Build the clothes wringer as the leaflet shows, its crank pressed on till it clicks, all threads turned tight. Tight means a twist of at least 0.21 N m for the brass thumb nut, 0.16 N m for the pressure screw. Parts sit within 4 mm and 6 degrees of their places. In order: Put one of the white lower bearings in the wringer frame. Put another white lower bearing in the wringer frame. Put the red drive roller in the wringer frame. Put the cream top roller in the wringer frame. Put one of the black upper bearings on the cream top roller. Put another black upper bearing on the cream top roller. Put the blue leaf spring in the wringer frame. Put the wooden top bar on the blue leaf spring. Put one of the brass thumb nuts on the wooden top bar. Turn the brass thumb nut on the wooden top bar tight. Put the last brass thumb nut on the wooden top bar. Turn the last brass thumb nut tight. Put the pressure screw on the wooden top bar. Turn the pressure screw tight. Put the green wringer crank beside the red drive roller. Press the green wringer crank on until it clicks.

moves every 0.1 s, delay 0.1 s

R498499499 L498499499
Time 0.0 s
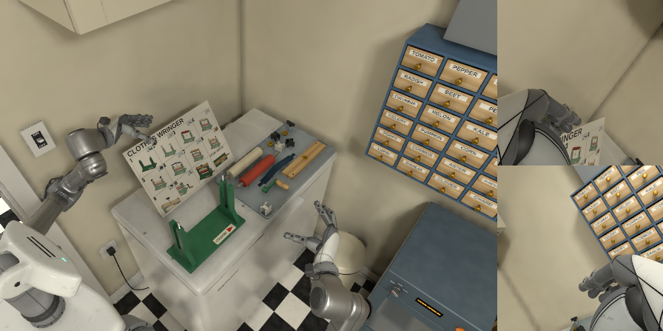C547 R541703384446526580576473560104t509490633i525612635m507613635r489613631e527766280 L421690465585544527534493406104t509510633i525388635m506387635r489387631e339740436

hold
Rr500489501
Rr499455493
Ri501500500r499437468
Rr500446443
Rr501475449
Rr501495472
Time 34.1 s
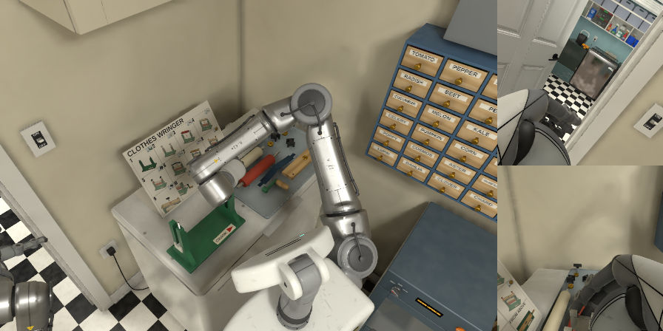C547 R482715442468578554573484567023t515531634i525570635m508570635r489547560e543635424 L359690362515544588599493487104t509510633i525388635m506387635r489387631e388747277

Rt503538484
Rt503538484
R503500501t503538484
Rt503538484
Rt503538484i498482494
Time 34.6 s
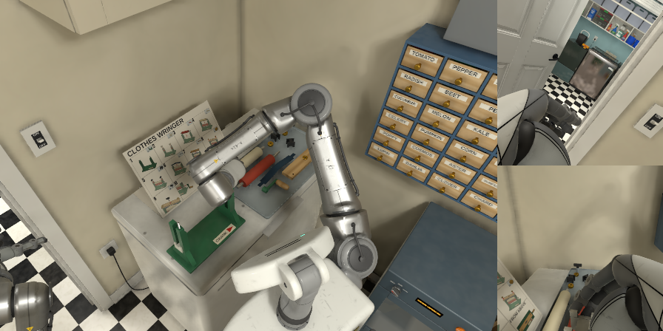C547 R482716442468578554573484567023t515531634i525570635m508570635r489547560e543635424 L359690362515544589599493487104t509510633i525388635m506387635r489387631e388747277

Rt503538484
Rt503538484
R502500500t503538484
R503503501499498502500t503538484
R504507502498496503500t503538484
R504511502t503538484
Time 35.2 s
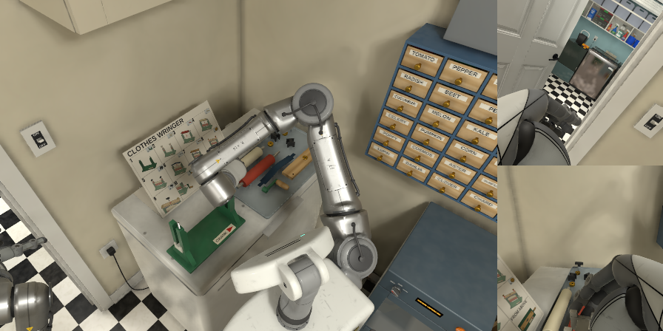C547 R482717442465578551571486569023t515531634i526570635m508570635r489547560e545636426 L359690362515544589599493486104t509510633i525388635m506387635r489387631e388747277

R503513501t503538484
R501513499t503538484
R501510499t503538484
R502505500t503538484
Rt503538484
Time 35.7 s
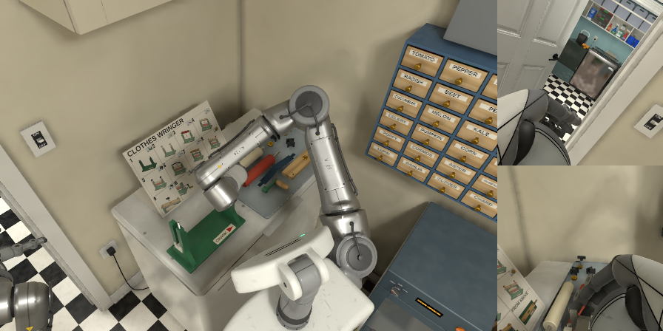C547 R482723442465578551571487569023t515531634i526570635m508570635r489547560e543639427 L359690362515544589599493487104t509510633i525388635m506387635r489387631e388747277

Rt503538484
Rt503538484
Rt503538484
R501501499t503538484m498482493
R502503499t503538484
R502504500t503538484
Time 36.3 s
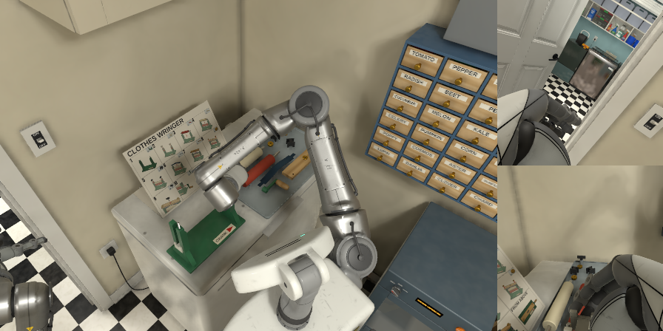C547 R482724442465578551571487569023t515531634i526570635m507570635r489547560e542639428 L359690362515544589599493487104t509510633i525388635m506387635r489387631e388747277

R502504500t503538484
R502504500t503538484
R502505500t503538484
R502504501t503538483
R502504501t503538483
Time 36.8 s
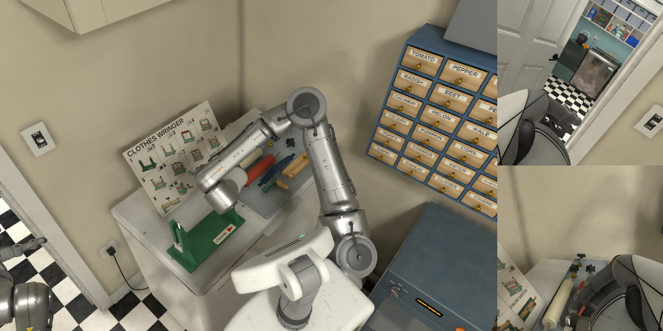C547 R482726442464578551571487569023t515531634i526570635m507570635r489547560e541641428 L359690362515544589599493487104t509510633i525388635m506387635r489387631e388747277

R502504500t503538484
R502503500t503538484
Rt503538484
Rt503538483
R502500500t503538483
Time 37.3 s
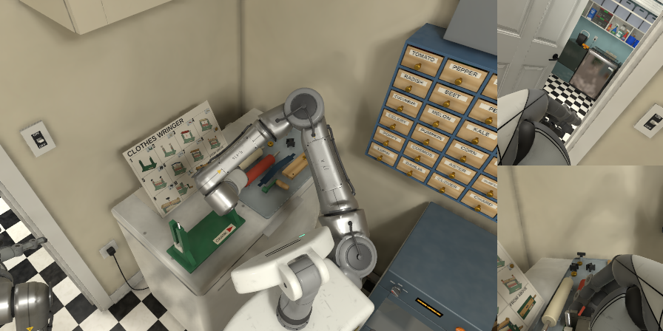C547 R482728442464578551571487569023t515530634i526570635m507570635r489547560e540642429 L359690362515544589599493487104t509510633i525388635m506387635r489387631e388747278

Rt503538483
R502501500t502535485i498484494m499484493
R502509500t501529490i498487496m499487495
R502519500t501525492i499489497m499489496
R502526501t500522493i499490497m500490496
R502529501t500520494i499491498m500491497e483518505
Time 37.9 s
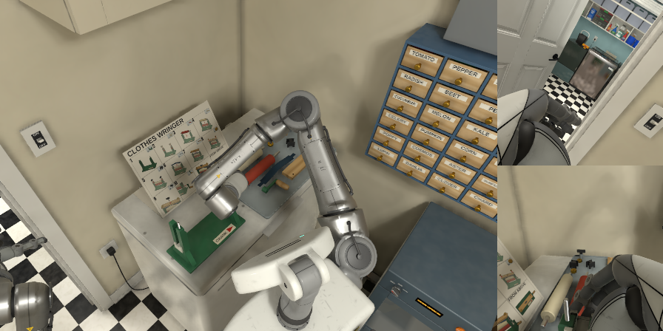C547 R482735442464578551571487569024t515530634i526570635m507570635r489547560e536647431 L359690362515544589599493487104t509510633i525388635m506387635r489387631e388747278

R502530500t500519494i499493498m500492497
R502531500t500518495m499493498
R502531500t500517495
R502529500t499517496i499494498m500494498
R502524500t499516496
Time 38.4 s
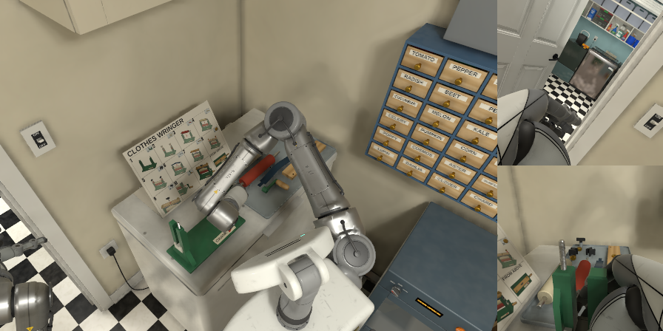C547 R482752442465578551571487569025t515529634i526570635m507570636r489547560e528658433 L359690362515544589599493487104t509510633i525388635m506387635r489387631e388747278

R502518500t499516496
R502513500t499516496
R501508500t499516496i499495499
R502504500t499516496
Rt499516496
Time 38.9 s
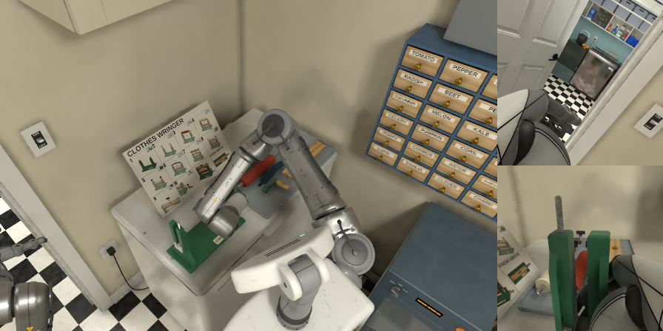C547 R482759442464578551571487569025t515529634i526570635m507570636r489547560e525663434 L359690362515544589599493487104t509510633i525388635m506387635r489387631e388747277

R502501500t499515496
Rt499515496i499494498
R502499500t499515496
Rt499515496
R501500500t499515496
Rt499515496
Rt499515496
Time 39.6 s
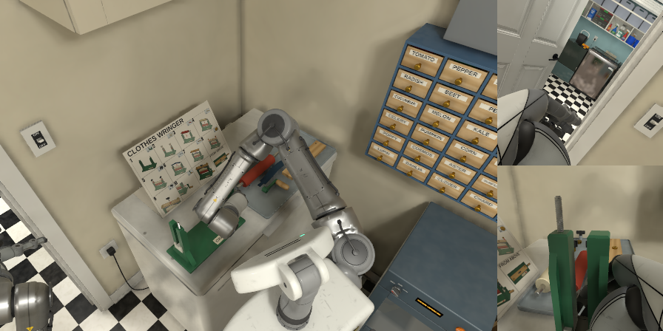C547 R482759442465578551571487569025t515529634i525571635m507570636r489547560e525663434 L359690362515544589599493487104t509510633i525388635m506387635r489387631e388747278

Rt499515496
Rt499515496
R502499500t499515496
Rt499514496m499494498
Rt500507498i500497499m500497499
Rt500501500i500501500m501500500
Rt500499500m500501500
Ri500501500m500501500
Ri500501500m500501500
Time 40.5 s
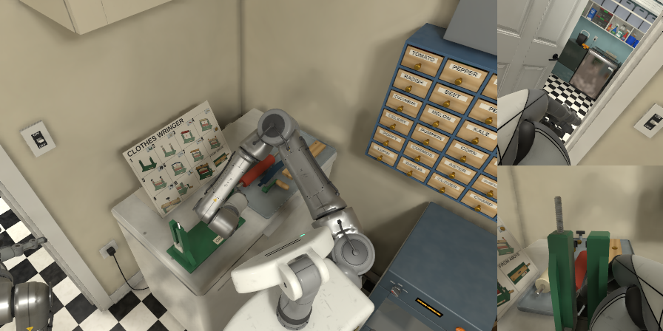C547 R483759442465578551571487569029t515527634i526572635m507572636r489547560e525663434 L359690362515544589599493487104t509510633i525388635m506387635r489387631e388747277

Rt500499500i500502500m500502500
Rt499496500i500505500m500505500r500499501
Rt499495500m500506500r500498505
Rt500497500m500504500r500499506
Rt500499500r500499506
Rt500501500r500499505
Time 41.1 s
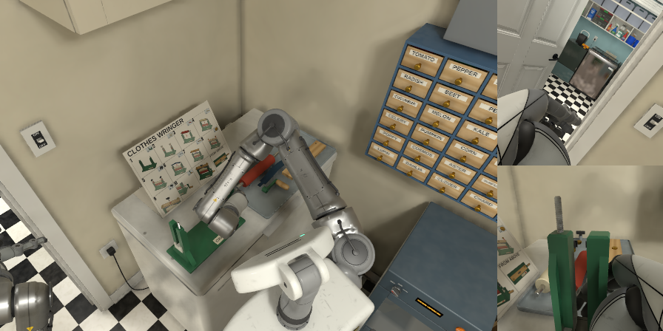C547 R483759442465578551571487569038t514523634i526577635m507578636r489545566e525663434 L359690362515544589599493487104t509510633i525388635m506387635r489387631e388747277

Rr500498505
hold
hold
R506491495t500498500i500502501m499502500
R512482491t499495500i500506501m499505500
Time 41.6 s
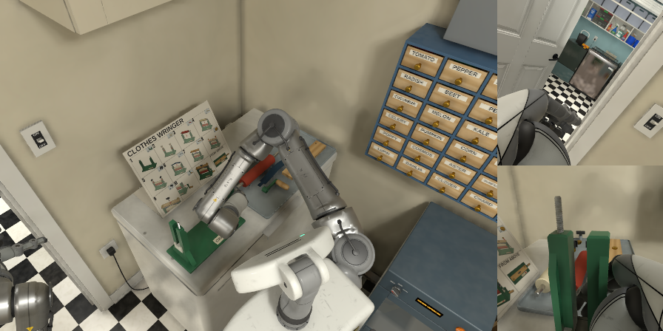C547 R483757441465578551571487569038t514524634i526577635m507578636r489543571e526662434 L359690362515544589599493487104t509510633i525388635m506387635r489387631e388747277

R517473487t499493500i500507500m500507499
R519466486
R517461487
R514458489500500500500m500501500
R510453492
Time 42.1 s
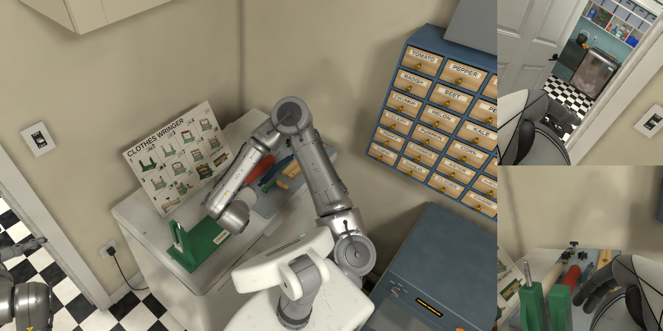C547 R492739435464578551571487570051t513517634i526584635m507585635r489543571e536648431 L359690362515544589599493486104t509510633i525388635m506387635r489387631e388747277

R507450495e531466486
R506448496499502500500e532467485
R505451500498506499500e528469482
R508468519495514499500e522481488
R511487539492522500500e517500503
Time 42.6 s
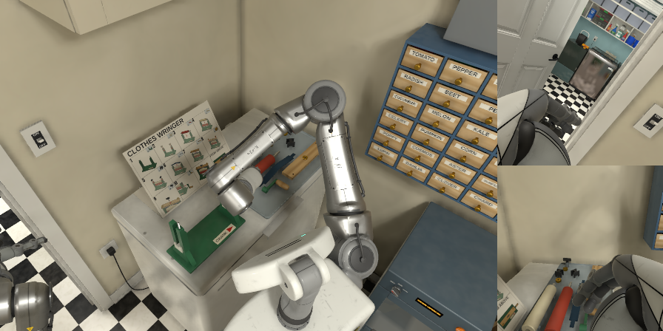C547 R495714436470581551578489562052t513517634i526584635m507585635r489543571e553631423 L359690362515544589599493486104t509510633i525388635m506387635r489387631e388747278

R513498550491526500500
R513504551491526500500
R513513546492526501500
R512522540493526502500
R511531536493525504500
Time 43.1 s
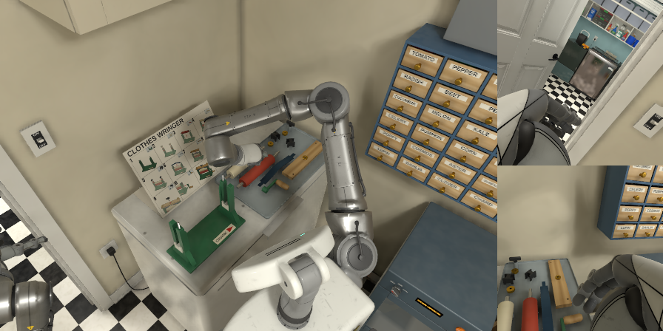C547 R502720462494589545598497518052t513517634i526584635m507585635r489543571e556642433 L359690362515544589599493487104t509510633i525388635m506387635r489387631e388747277

R511536535493525505500
R511538534494525506500
R511538534494525507500
R511537533494524507500
R511537533495524507500
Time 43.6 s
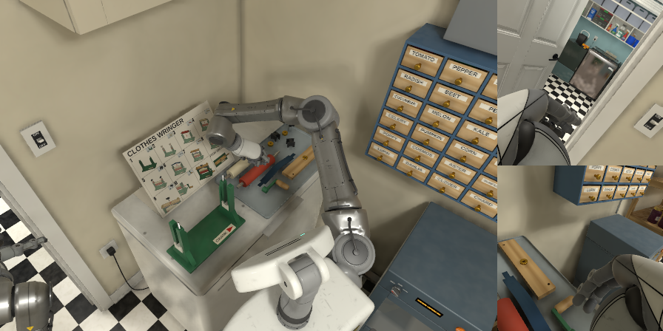C547 R507741481504595532595507469052t513517634i526584635m507585635r489543571e553661443 L359690362515544589599493487104t509510633i525388635m506387635r489387631e388747277

R511535531496523507500
R510532528496521506500
R508525522497516505500
R505516514498510504500
R502506505500505502500
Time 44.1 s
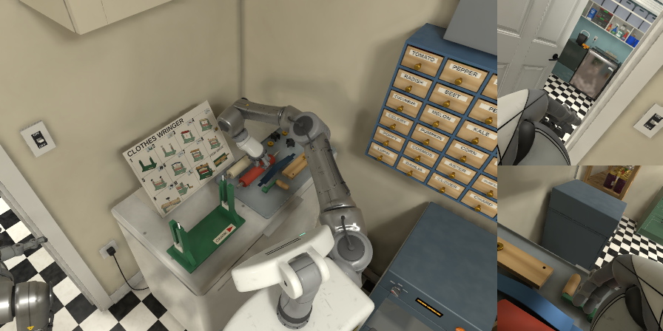C547 R512756494505597523578511438052t513517634i526584635m507585635r489543571e550679448 L359690362515544588599493487104t509510633i525388635m506387635r489387631e388747277

R501500500501501501500
hold
R501499499
R501501500
R502509503 L501499500
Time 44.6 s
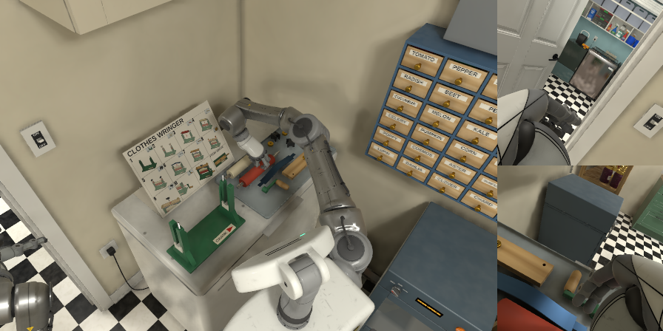C547 R512757495504597523577512437052t513517634i526584635m507585635r489543571e551680448 L359690362515544589599493487104t509510633i525388635m506387635r489387631e388747277

R502517505
R503522506
R503522506501500501500
R502519504
R502515502
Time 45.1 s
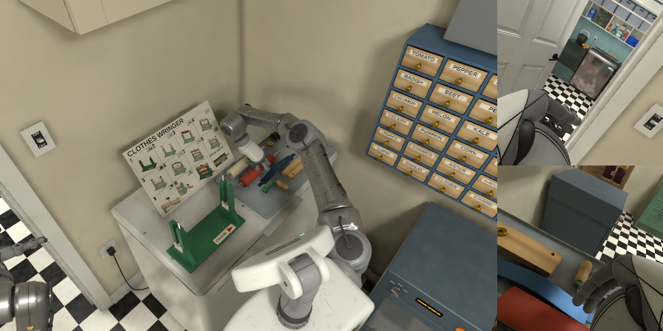C547 R512768498504597524577512437052t513517634i526584635m507585635r489543571e548687449 L359690362515544589599493487104t509510633i525388635m506387635r489387631e388747277

R502513500e492510500
R501512500e491508499
R501511499e493510500
R501510499
hold
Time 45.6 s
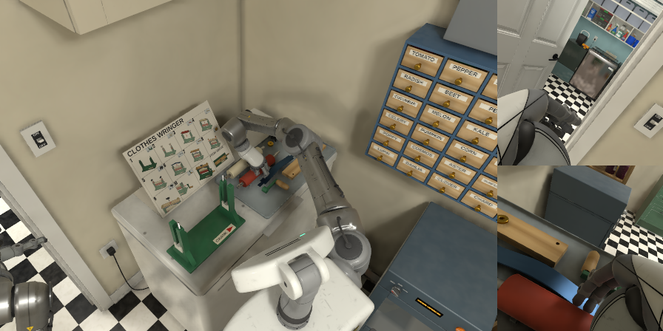C547 R512775498504597524577512437052t513517634i526584635m507585635r489543571e547691449 L359690362515544589599493487104t509510633i525388635m506387635r489387631e388747277

R502501499
hold
R501499499
Rt500502500i500498500m500499500
Rt501506500i500495500m500495500
hold
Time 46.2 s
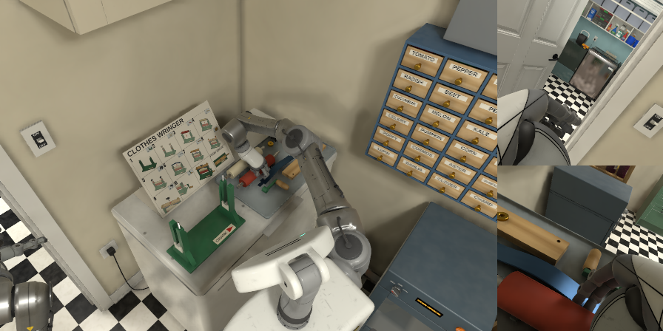C547 R512775498504597524577513437050t513518634i526584635m507584635r489543571e547692449 L359690362515544589599493487104t509510633i525388635m506387635r489387631e388747277

Rt501505500i500495500m500495500
Rt501504500i500501500m500495500
Rt500501500i500499500m499500500
Rt501516497i499492499m500494498r500500499
Rt503531490i498484496m499486495r500500497
Rt504541484i498479494m499480492
Rt504540485m499480493r500500497
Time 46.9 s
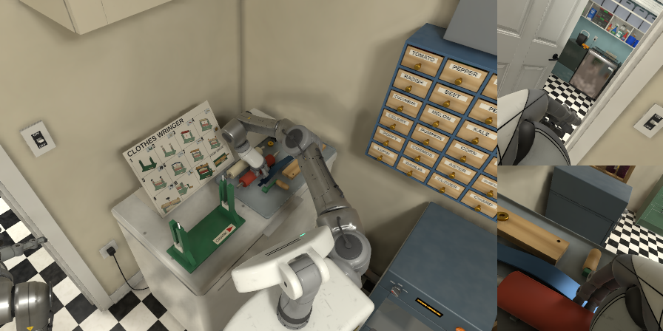C547 R512775498504597524577513437039t514524634i525580635m507579635r489543569e547692449 L359690362515544589599493487104t509510633i525388635m506387635r489387631e388747277

Rt504540485i498478495m500479493r500500497
Rt504540485r500500497
Rt504540484r500500497
Rt504541484i498478494r500501497
Rt504541484r500501497
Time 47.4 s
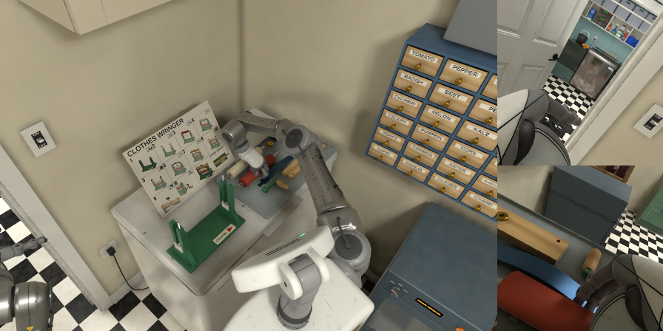C547 R512775498504597524577513437038t514525634i526579635m507579635r489543565e547692449 L359690362515544589599493487104t509510633i525388635m506387635r489387631e388747277

R501492499t504540484r500501497
R501481499t504541484r500501498
R500466497t504540484r500501498
R498451492t504540484r500502499
R495444488t504540484
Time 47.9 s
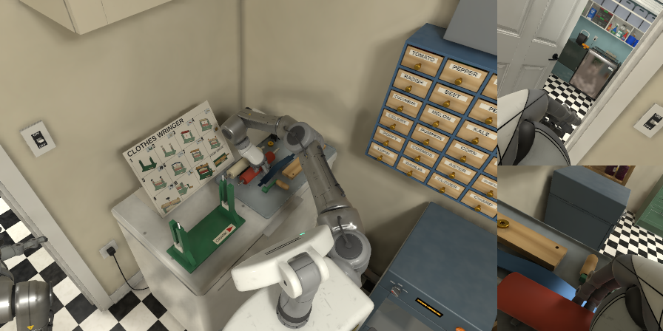C547 R512766498504597524577513437038t514525634i526579635m508579635r489545561e549683448 L359690363515544588599493487104t509510633i525388635m506387635r489387631e388747277

R494444486t504540484
R493445486t504540484
R493445486t504540484
R493445485t504540484
R493444485t504540484e494474490
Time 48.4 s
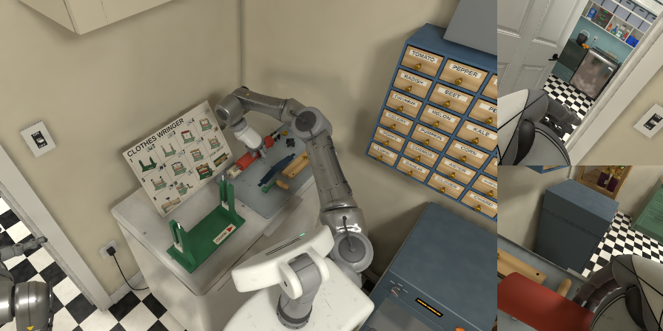C547 R508737491503597524577513437038t514525634i526579635m508579635r489547561e552667445 L359690362515544588599493487104t509510633i525388635m506387635r489387631e388747277

R491447482t504540484m498479492e492475489
R487451476t504540484e491478489
R483460468t504540484e489480489
R479471461t504540484e487482489
R475482456t504540484e484482487
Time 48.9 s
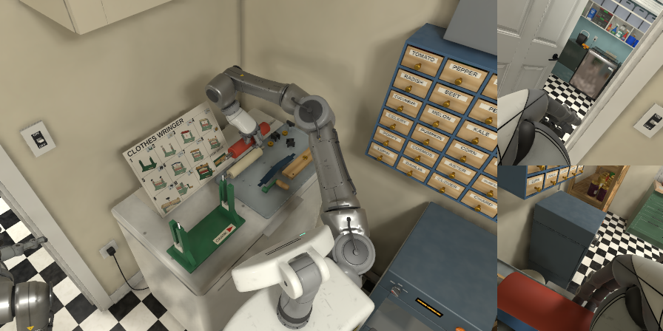C547 R501712478503597524577513437038t514525634i526579635m507579635r489547561e549653438 L359690362515544589599493487104t509510633i525388635m506387635r489387631e388747277

R473491453t504540484e481483486
R473496452t504540484e480489488
R473498453t504540484e480494491
R473498453t504540484e478496491
R473498452t504540484e476497490
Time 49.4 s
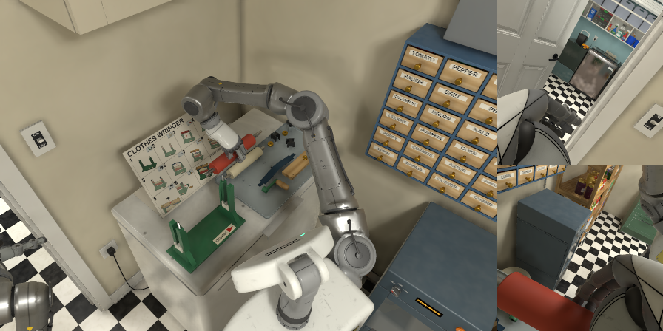C547 R485709453504597525577513437038t514525634i526579635m507579635r489547561e540646432 L359690362515544589599493487104t509510633i525388635m506387635r489387631e388747277

R473498452t504540484e475498489
R474498453t504540484e474499488
R475501454t504540484e473501488
R476506456t504540484e472503488
R480513465t503540484e475507492
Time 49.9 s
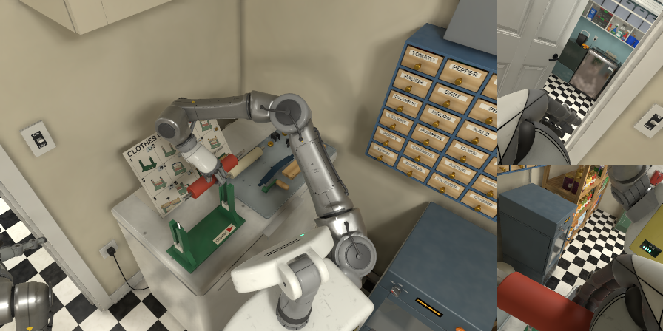C547 R470710427504597525577513437038t514525634i526579635m507579635r489547561e527645425 L359690362515544589599493487104t509510633i525388635m506387635r489387631e388747277

R487521477t503540484e481511497
R495525488t503540484e487512501
R499522495t503540484
R501514498t503540484
R502504499t503540484
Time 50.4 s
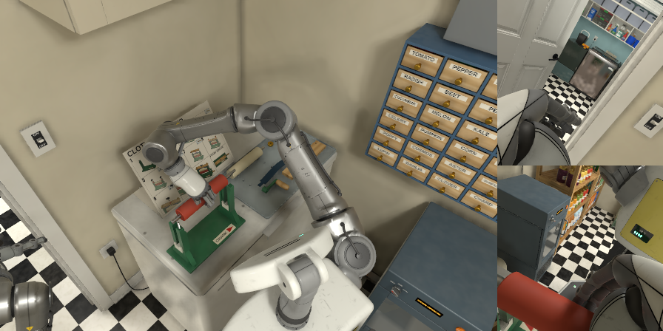C547 R465722419504597524577512437038t514525634i526579635m507579635r489547561e522649425 L359690362515544588599493487104t509510633i525388635m506387635r489387631e388747278

Rt503540484
R502497499t503540484
Rt503540484
R500500500t503540484
R498504501t503540485
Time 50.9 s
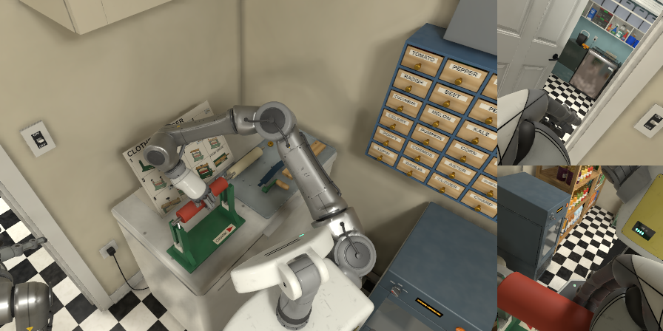C547 R465723419504597524577513437038t514525634i526579635m507579635r489547561e521650425 L359690362515544589599493487104t509510633i525388635m506387635r489387631e388747277

R498507501500501499500t503540485
R500508500t503540484
R501507499501500500500t503540484
R502507499t503540484
R502511499t503540484
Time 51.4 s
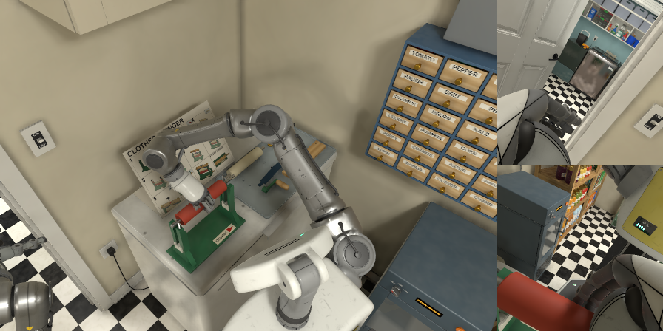C547 R464728419505597525576512437038t514525634i526579635m507579635r489547561e519653426 L359690362515544589599493487104t509510633i525388635m506387635r489387631e388747277

R502517499t503540484
R502522499t503540484
R502525499t503540484
R501526499t503540485
R501526499t503540485
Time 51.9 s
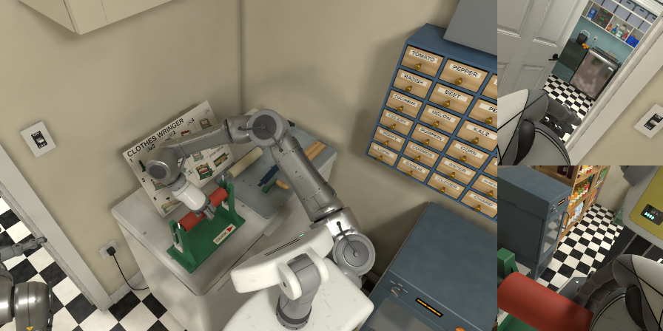C547 R464741419505597525576512437038t514525634i526579635m507579635r489547561e517660428 L359690362515544589599493487104t509510633i525388635m506387635r489387631e388747277

R502525499t502540484e492515502
R502521499t502540484e493513501
R502515499t502540484e495511501
R502509499t502540485e496509501
R502504499t502540485e497506501
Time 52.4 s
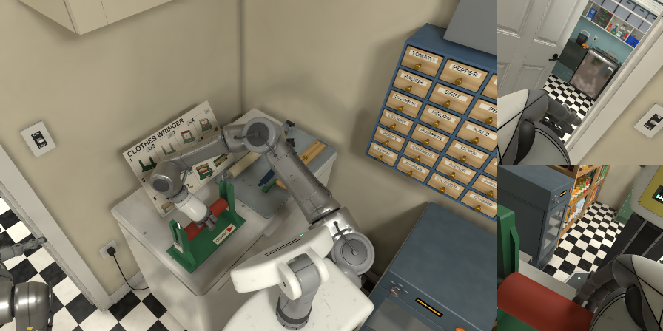C547 R464754419505597525576512437038t514525634i526579635m507579635r489547561e514666429 L359690362515544589599493487104t509510633i525388635m506387635r489387631e388747277

Rt502540485e497504500
Rt502540484
R501497499t502540484
Rt502540485
R502499500t500521495i498489498m500489497
